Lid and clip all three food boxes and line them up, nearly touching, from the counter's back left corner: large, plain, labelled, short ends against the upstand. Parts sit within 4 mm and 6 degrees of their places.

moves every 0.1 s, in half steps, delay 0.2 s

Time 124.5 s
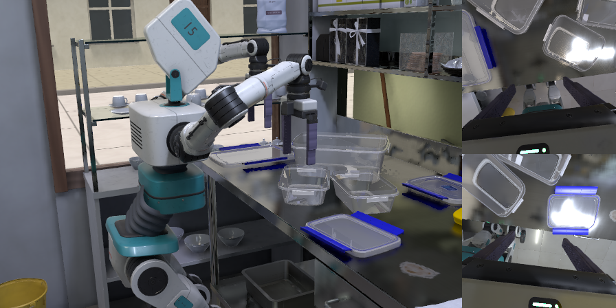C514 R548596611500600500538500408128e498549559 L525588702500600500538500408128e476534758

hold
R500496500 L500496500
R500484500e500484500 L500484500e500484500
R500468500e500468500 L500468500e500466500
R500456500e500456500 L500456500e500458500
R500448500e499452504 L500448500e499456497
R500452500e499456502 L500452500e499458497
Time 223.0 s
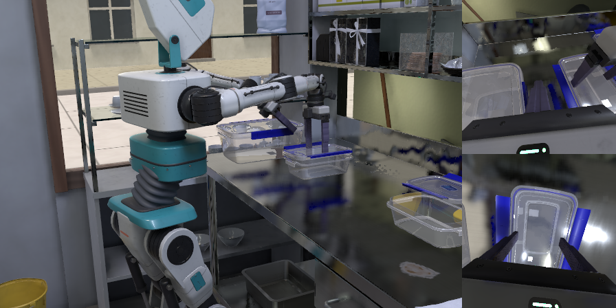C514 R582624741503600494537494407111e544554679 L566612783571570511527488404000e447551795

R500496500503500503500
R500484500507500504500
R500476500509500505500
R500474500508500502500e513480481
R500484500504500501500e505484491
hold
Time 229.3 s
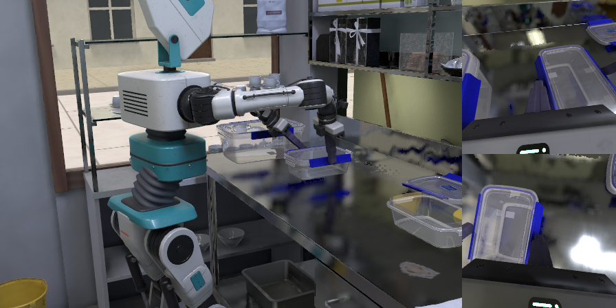C514 R593630717517595525543516411000e561552629 L574628762571569512528488405000e461560785

L504502489
hold
hold
R496502505 L502500494
R497500501 L498498499
R498500499 L496496507
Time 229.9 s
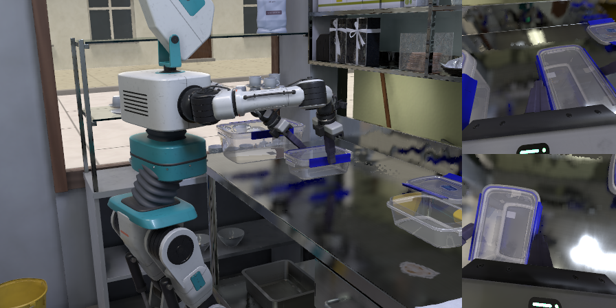C514 R593630718517595525543516411000e561552630 L575629761571569513528488405000e462561785

L493486515
R500498500 L494448513
R499498502 L492416504e487446508
R492498518 L465436486e476452515
R483498539 L432478471e465478524
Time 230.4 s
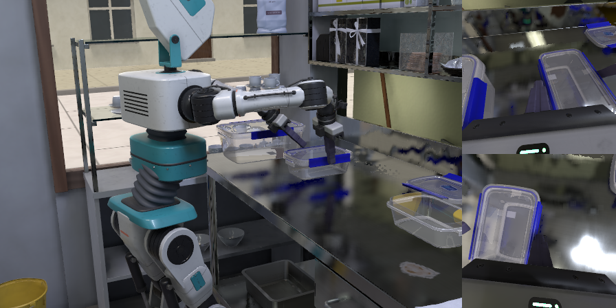C514 R593630718516595526543517411000e561553629 L573621763571569511527487405000e460558787

R476498553500502500500 L416500468e460490527
R476500555 L421502470
R476500553e495496549 L450502479
R478500554e492492550
R477500556
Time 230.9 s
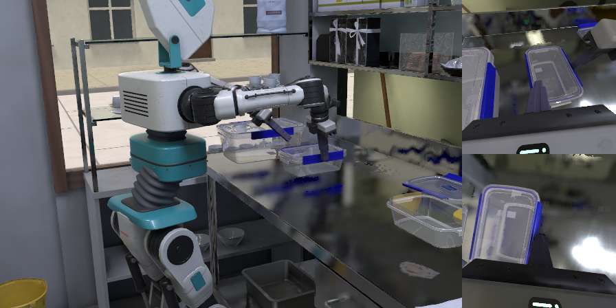C514 R588630729516595526542517411000e560553638 L556615756571569511527487405000e451551793

R476500555500502500500
R477500551
R481500546
R489500528
hold
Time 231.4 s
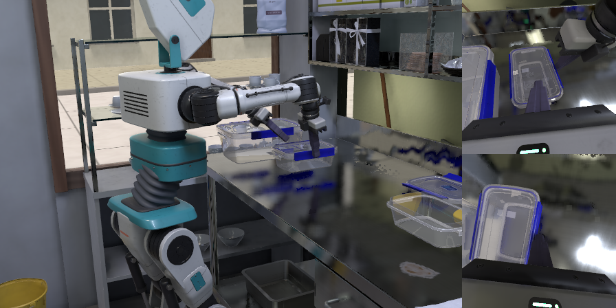C514 R582630744517595525541516410000e558552653 L555615755571570511527487405000e450551793

R500500500
hold
R501500498
R505496491
R507490485
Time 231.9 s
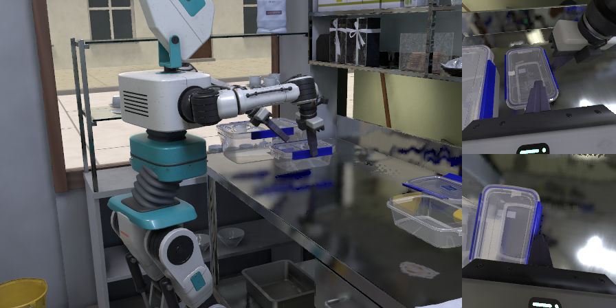C514 R581630746517595525542517411000e557553656 L555615755571570511527487405000e450551793

R507476485
R505466485500498500524
R511474453497488501500
R519486416493478502540e515488429
R524494394491474501540e514492414
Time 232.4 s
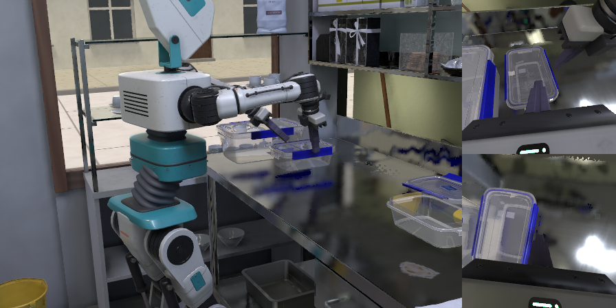C514 R582625742516595526543517411000e558551652 L555615756571570511527487405000e450551793

R524496394491472501540e508496412
R524496394491470501523e503500415
R524496394491472501500e498502417
R525496392492472499500e495504425
R525496392490472499500e490502427
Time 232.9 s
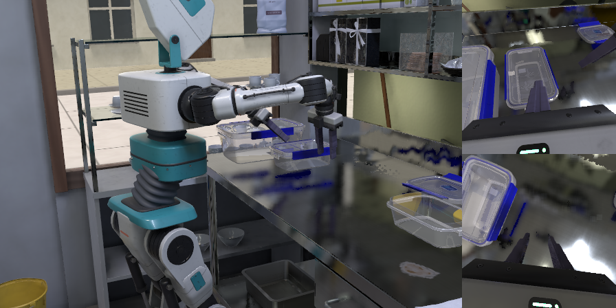C514 R589623714510597522564511424050e560549629 L555616756571570511527487405000e450551793

R524496394490472499500
R524496394492472499500
R527496393492472498500
R527496393491472497500
R527496393491472497500
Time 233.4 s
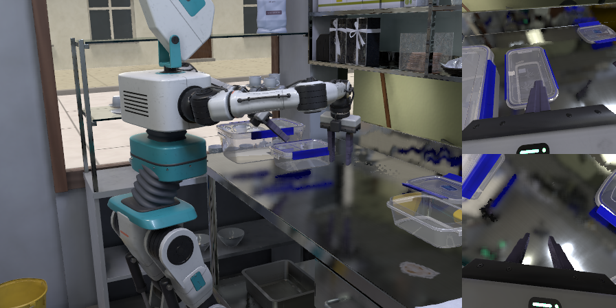C514 R595621684505598517582505443050e557551608 L555615756571570511527487405000e450551793

R527494393491472497500e474502445
R527494393491472497500e473500449
R526496395493470496500
R526496395493470496500
R527496393491472495500
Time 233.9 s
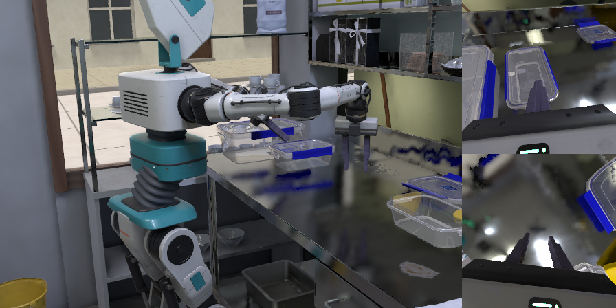C514 R602620655505599511594499467050e550553592 L555615755571569511527487405000e450551793

R529494394492472493500
R529496394494472494500
R529496394494472494500
R528496396494472494500
R526494395494472494500
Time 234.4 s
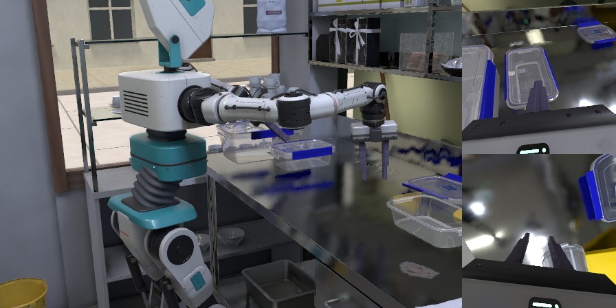C514 R610619626508599508600493494050e542556581 L555615755571570511527487405000e450551793

R528494396494472492500
R529496394494472492500
R528496396494470492500
R528494396496470492500
R528494402496474492500
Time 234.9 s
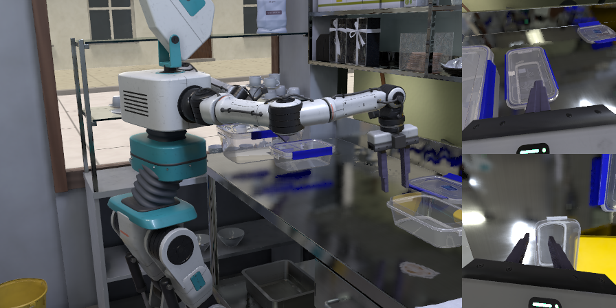C514 R617617597512599506597487521050e537558575 L555615755571570511527487405000e450551793

R517496440497484495500
R506500481497494497500
hold
hold
R499528497500500500492
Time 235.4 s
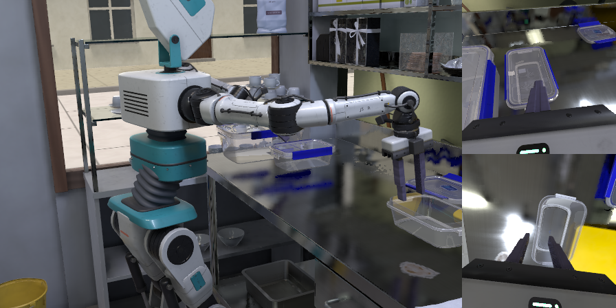C514 R621616581515599506592484536050e536558575 L555616756571570511527487405000e450551793

R497554495500500500486
R499558496
R504548499501500498481
R508544502
R507540504
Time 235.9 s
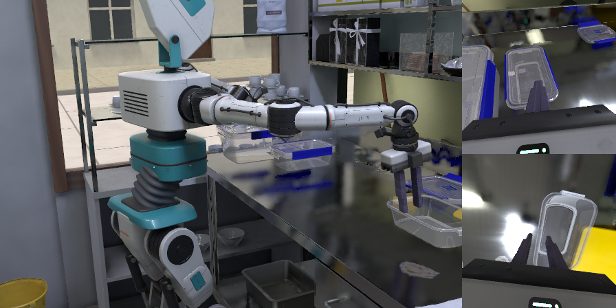C514 R621627580515599506592484536030e535559574 L555615755571570511527487405000e450551793

R504526501
R502508501
hold
R500498500500500500470
R500500500
hold
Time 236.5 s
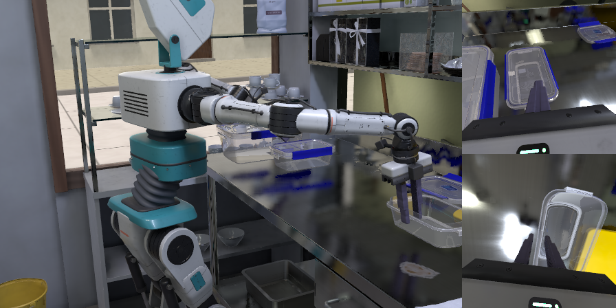C514 R622633580516599506592483536030e537560575 L555615755571570511527487405000e450551793

hold
hold
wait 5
R500498500
R500488500
R500478500
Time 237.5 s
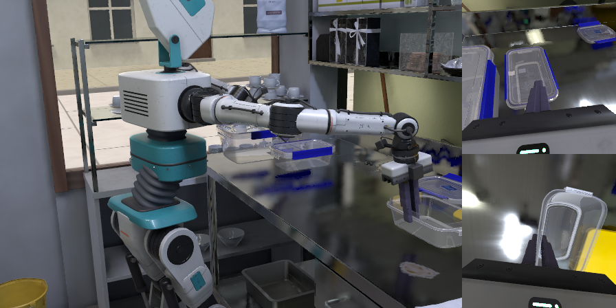C514 R622633580516599506592483536012e537560575 L555615755571570511527487405000e450551793

R500474500
R500476500
R502484501
hold
R500498500
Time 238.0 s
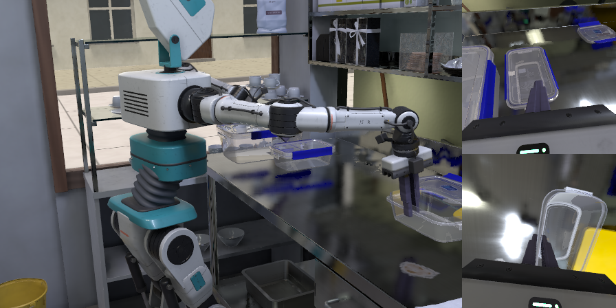C514 R622629580516599506592483536012e536560575 L555615755571570511527487405000e450551793

hold
R499492502
R496456511501502498500
R493414521501506498500
R490394524500506500500 L498500499
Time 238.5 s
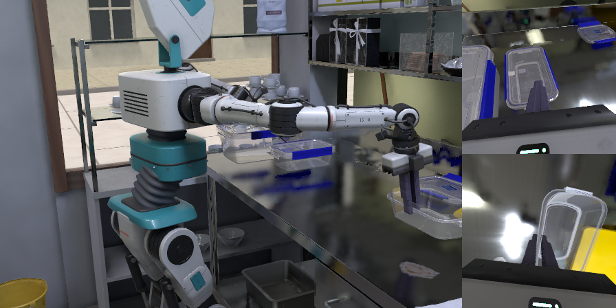C514 R622626581515599506592483536012e536559575 L555616755571570511527487405000e450551793

R489398528500508500500
R484416543500512500500
R476438561502516501500
R469472580502522501500
R466502592502526501500
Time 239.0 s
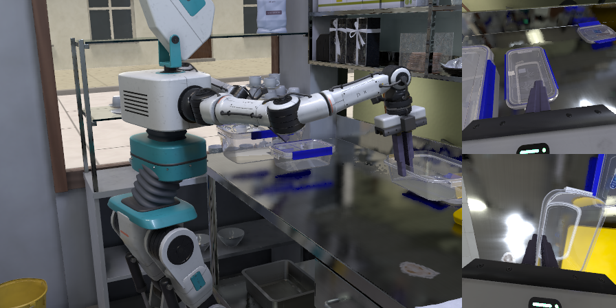C514 R618602590517598504595483527012e536557575 L555616755571570511527487405000e450551793

R466518598502528501500
R466522603502528501500
R466524603502528501500
R467522601502528501500
R467522601502528501500e525486532
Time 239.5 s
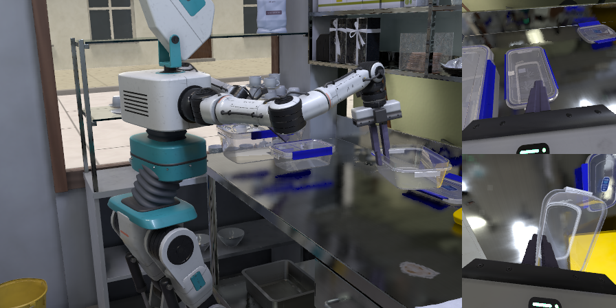C514 R610603615518598500598482503012e537557575 L555616755571570511527487405000e450551793

R469522601502528501500e530482537
R471522602502530501500
R471524600502530501500
R471522600502528501500
R471522600503528499500
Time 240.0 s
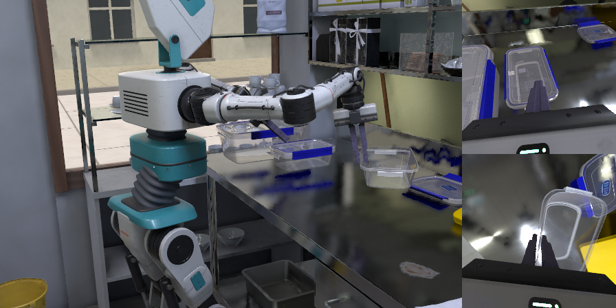C514 R601609643516599495595483475012e545554585 L555616755571570511527487405000e450551793

R473522603501530498500
R475522601500530500500e536488588
R477522602500530500500e530492588
R477522602503530499500e524496588
R477524602503530499500
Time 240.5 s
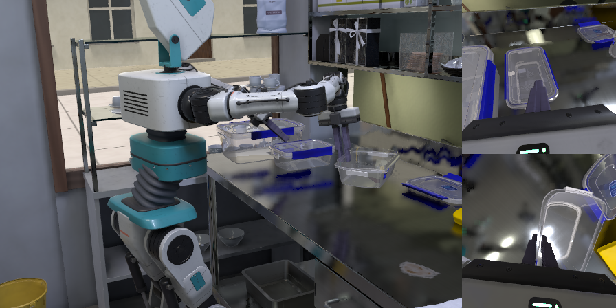C514 R594616670514599490585483450012e556552605 L555616755571570511527487405000e450551793

R479522603501530498500
R479524603501530498500
R479524603501530498500
R479524603501532498500e489506610
R481524603501532498500
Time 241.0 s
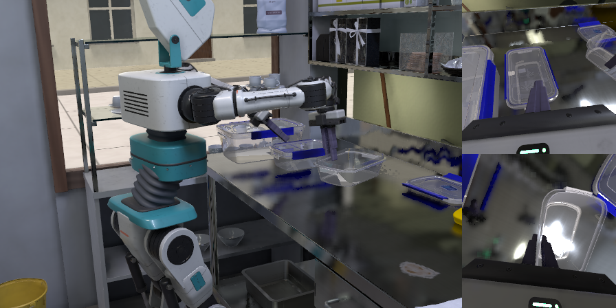C514 R588623699511599487567483427012e561553632 L555616755571570511527487405000e450551793

R483524602503532499500
R483526596503530497500
R486532573501522496500
R492534550501514498528
R499522523
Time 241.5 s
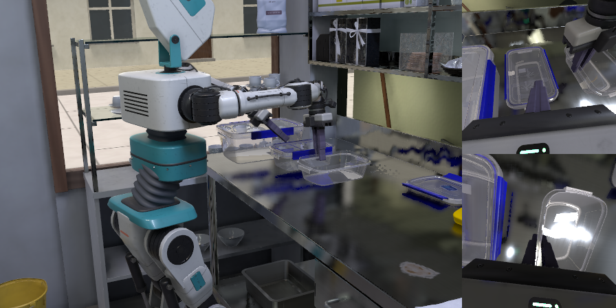C514 R583630726507599485542483411012e554557663 L555616755571570511527487405000e450551793

hold
R502502501
hold
hold
hold
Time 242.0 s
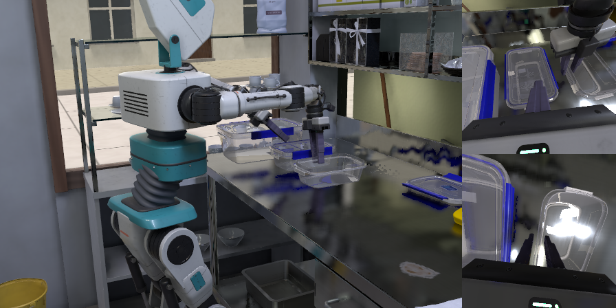C514 R583634730506599484538483409039e550561671 L555616755571570511527487405000e450551793

R500500500
hold
hold
R500460500
R506426496501500498482
R535430476504500493500e517456468
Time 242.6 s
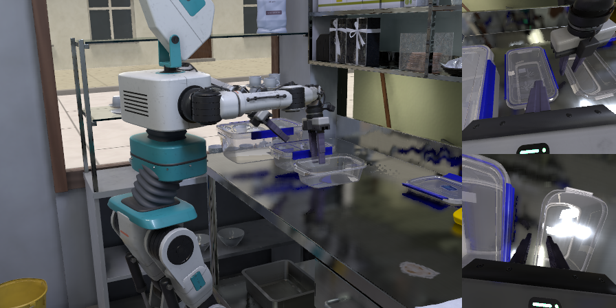C514 R583633730507599484538483409040e550561671 L555616755571570511527487405000e450551793

R570460454509500486467
R588482443512500483500
R591492441513498481472
R591496441513498479500
R591500440515498480500
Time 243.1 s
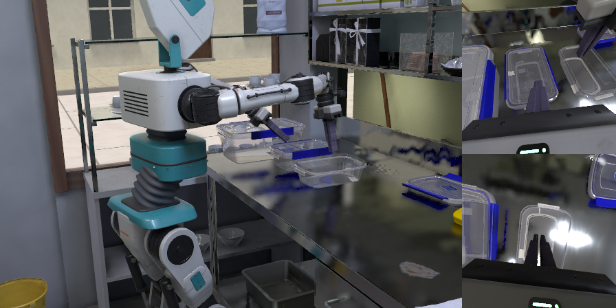C514 R598620720518598492537486408000e556553659 L555616755571570511527487405000e450551793

R590502439514498482500e515502423
R589504441513498481500e509502429
R590506443513498479500
R589510441513498479500
R589514441513498481500
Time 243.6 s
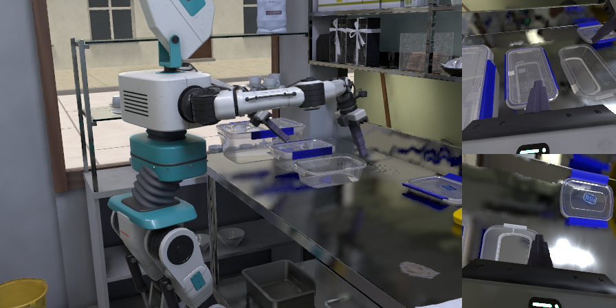C514 R622620704536593505537491407000e560554637 L555615755571569511527487405000e450551793

R588516443513498481500
R588518443513498479500
R589516441515498480500e498516461
R589516441515498480500
R589514441513498479500
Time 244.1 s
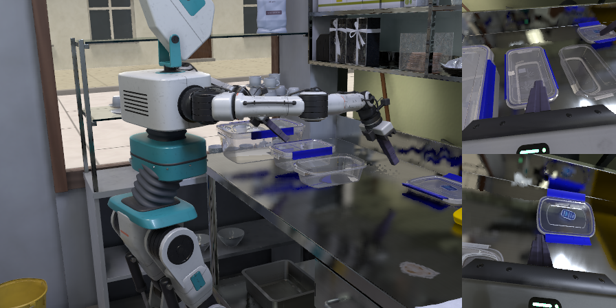C514 R646625688552584516537495407000e560560623 L555616755571570511527487405000e450551793

R588516443513500479500
R581516447513500481500
R551510466508500488500
hold
hold
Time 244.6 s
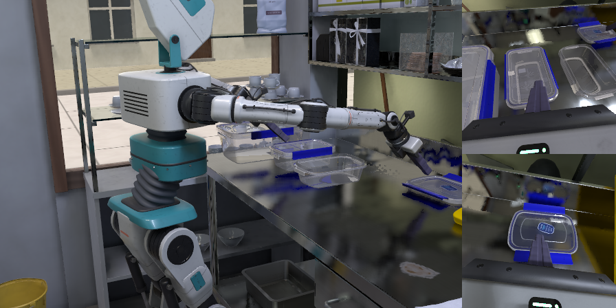C514 R669629672565572526538500407000e560567619 L555616755571570511527487405000e450551793

hold
R500536500
R499566502500498500500
R499566502
R500544500
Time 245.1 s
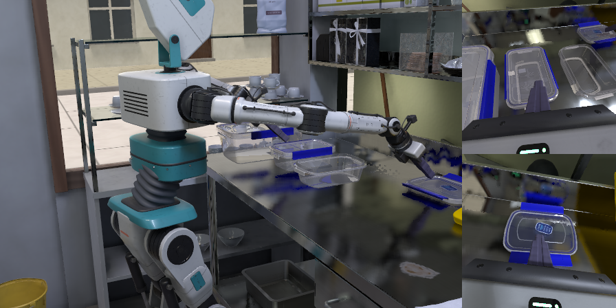C514 R669634672565571527538500407000e560569621 L555615755571569511527487405000e450551793

R494522498
R484506497
R459506491e496476442
R432508484
R416508481
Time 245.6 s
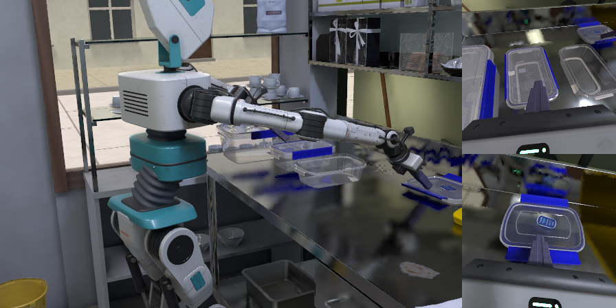C514 R667641672566570527539500408000e559574621 L555616755571569511527487405000e450551793

R411508481
R413508482
R414508480
R414508480
R414508480
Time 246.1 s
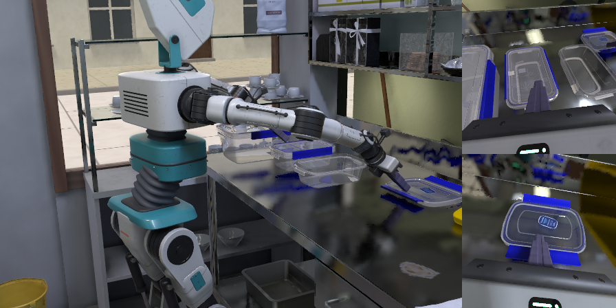C514 R646641667566570527539500408000e553568599 L555616755571570511527487405000e450551793

R414508480
R414508480
R414508480
R416508481
R423508483
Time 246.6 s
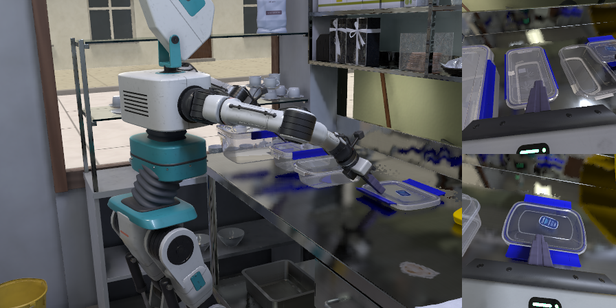C514 R623641663567569528539500408000e545567584 L555616755571570511527487405000e450551793

R435508485
R461508491
R485508495
hold
hold
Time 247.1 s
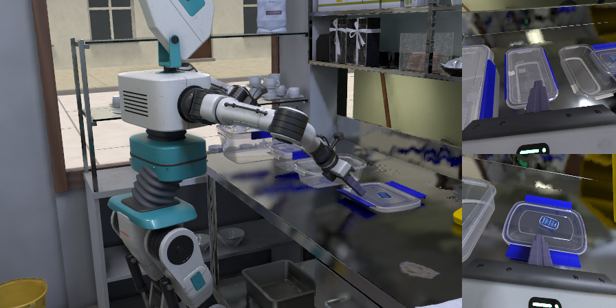C514 R608641659566570528539500408000e538564577 L555615755571569511527487405000e450551793

R497492497
R497478497 L505500504
R500466500 L525494521
R499468502499498502540 L548490539
R503482503496488507540 L560488549
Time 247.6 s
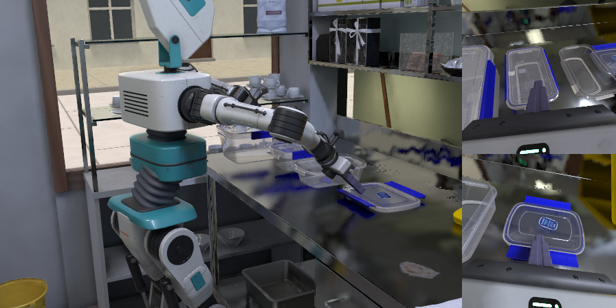C514 R608638659565571527539500408000e537564576 L556615756571570511527487405000e450551793

R509494505494476513540 L556488546e519496487
R511498506493470515540 L535492528e514492490
R509498505492468512540
R509498505490468511540
R509498505490468511540
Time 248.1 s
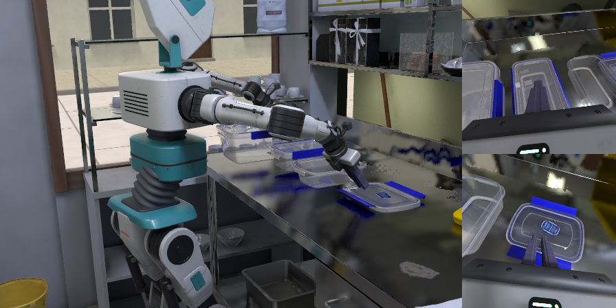C514 R609635660553577534554500416023e536562575 L568613766571570511527487405000e454550790

R509498505490468511540
R507498504488468511530
R508500502486468510500
R507498504486468510500e528498530
R508498502487468508500e529494533
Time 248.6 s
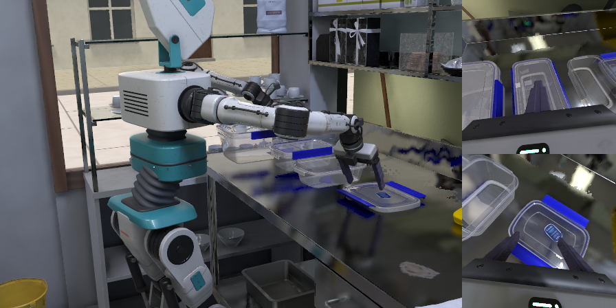C514 R612634661533586539577499436103e540562578 L568613766571570511527487405000e454550791

R510498501487468508500
R511498499485468508500
R510498501485468506500
R509498499484470503500
R511498499484470503500
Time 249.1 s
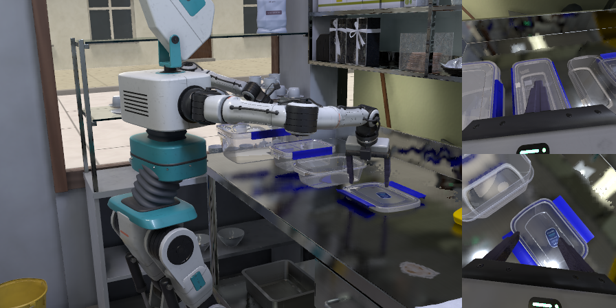C514 R614633662514593535593500462103e548562588 L568613766571570511527487405000e454550790

R511496499484468503500
R511498499484468503500
R513498498483470501500
R513498498484470499500
R513496498484470499500
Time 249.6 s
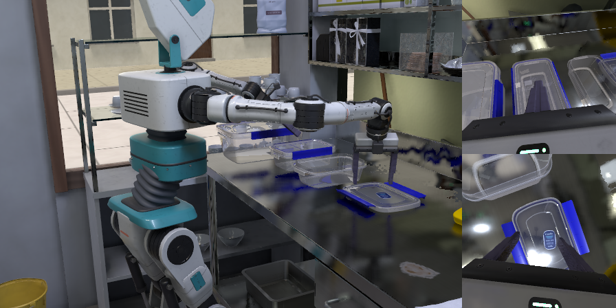C514 R617633661502597524600500491103e554562600 L568613766571570511527487405000e454550790

R513496498482468498500
R515496499482468496500
R515498499484470497500
R516498497485470495500
R515496499485470495500
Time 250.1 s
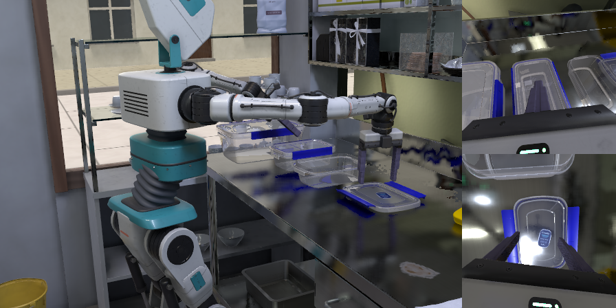C514 R621632661498600508598500521103e559561613 L568613766571570511527487405000e454550790

R511496499491482497500
hold
hold
hold
R500532500501500498500
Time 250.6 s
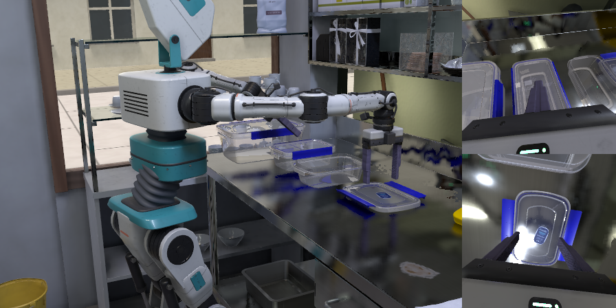C514 R623631661500600500593500537103e560560620 L568613766571570511527487405000e454550791

R501562498e499518497
R501562498
R500540500
R497520501
R500506500500500500518
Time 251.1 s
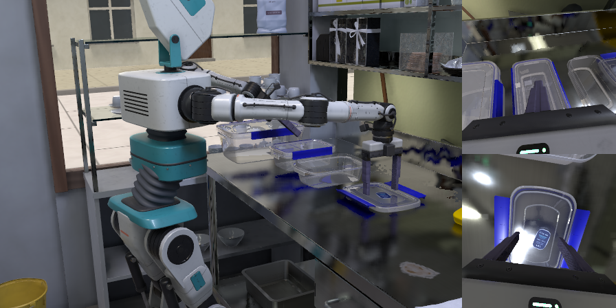C514 R623642660500600500593500537103e560563620 L568613766571570511527487405000e454550791

R500502500
R500504500
hold
hold
hold
